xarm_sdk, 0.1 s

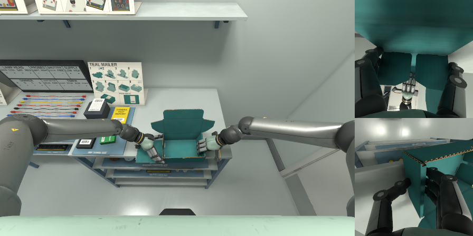R 483 -143 894, 10 44 -89, -5 90 43, 14, tips 0 -14 142, 23 18 146, 0 18 147, -23 18 147. L 495 82 880, -5 -71 -70, 100 -5 -2, 126, tips 0 83 141, 23 -68 146, 0 -78 145, -23 -86 139. Base. Head 0 52. Camera 130 -1 1639, 61 0 -79, 0 -100 0
right.set_servo_cartesian([482.9, -142.5, 893.5, 154.1, 6.5, -179.8])
right.set_gripper_position(95)
right.move_thumb(0.0, -14.0, 141.9)
right.move_index(23.0, 18.2, 146.3)
right.move_middle(0.0, 17.8, 146.9)
right.move_ring(-23.0, 17.7, 146.7)
left.set_servo_cartesian([495.0, 82.2, 880.0, -178.6, 45.4, 88.1])
left.set_gripper_position(850)
left.move_thumb(0.0, 82.6, 140.8)
left.move_index(23.0, -68.5, 146.4)
left.move_middle(0.0, -77.8, 144.5)
left.move_ring(-23.0, -85.8, 139.4)
base.move(0.0, 0.0, 0.0)
head.move(0.0, 52.0)

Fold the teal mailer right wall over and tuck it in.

right.set_servo_cartesian([481.9, -142.2, 891.0, 150.0, 5.9, -181.2])
right.set_gripper_position(0)
right.move_thumb(0.0, 12.0, 127.9)
right.move_index(23.0, -0.3, 139.1)
right.move_middle(0.0, -3.2, 137.9)
right.move_ring(-23.0, -3.3, 137.7)
left.set_servo_cartesian([495.0, 82.3, 879.4, -179.1, 45.5, 87.6])
left.set_gripper_position(847)
left.move_thumb(0.0, 81.6, 141.4)
left.move_index(23.0, -67.2, 146.8)
left.move_middle(0.0, -76.1, 145.7)
left.move_ring(-23.0, -85.5, 140.2)
